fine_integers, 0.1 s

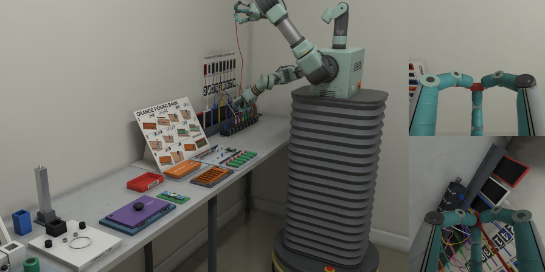R 553 10 186, 74 0 -68, 67 5 74, 10, tips 0 -9 131, 14 6 132, -14 6 132. L 550 52 698, 100 4 3, -5 56 83, 16, tips 0 16 132, 14 -7 131, -14 -7 132. Base. Camera -471 1923 679, 52 -80 -29, -84 -54 0
55271,1001,18559,16763,17726,7412,980,0,-912,13124,1359,566,13245,-1357,608,13222,54985,5245,69766,7138,14257,8007,1551,0,1617,13183,1398,-703,13148,-1363,-727,13161,0,0,0

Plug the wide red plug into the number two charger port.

56856,-4641,21649,13447,20783,7362,0,0,490,11887,-1040,-589,11099,1038,-501,11109,56621,10890,66747,4622,16329,6836,74,0,765,12620,280,69,12250,-370,-56,12542,-10,16,5
